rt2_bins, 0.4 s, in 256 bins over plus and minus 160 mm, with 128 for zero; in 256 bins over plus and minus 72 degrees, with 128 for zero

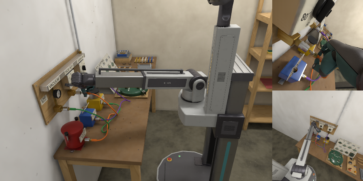R 769 111 246, 2 -14 -99, 2 -99 14, 0, tips 18 36 104, 19 59 104, 7 33 70, -8 29 64, -17 31 56. Base. Camera 216 1264 925, 16 -86 -48, -99 -15 -6

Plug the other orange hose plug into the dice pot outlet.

0 130 128 129 128 133 129 255 128 128 128 128 128 128 128 128 128 128 128 128 128 128 128 128 128 128
